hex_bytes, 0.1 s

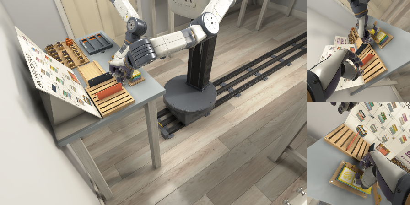R -174 622 810, 5 100 -1, -84 3 -54, 15, tips 17 26 107, 17 68 108, 6 44 71, -10 41 63, -21 40 57. L -162 529 631, -32 95 -8, 53 10 -84, 12, tips 15 -34 124, 23 -60 125, 7 -61 126, -10 -40 66, -21 -39 59. Base. Camera 1467, -5 72 69, 100 6 0

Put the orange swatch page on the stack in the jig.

8077FC79980F817800DA980080080080080080080080080080080080080080080082C6FF8587E980C806DF9800800800800800800800800800800800800800800800800800800
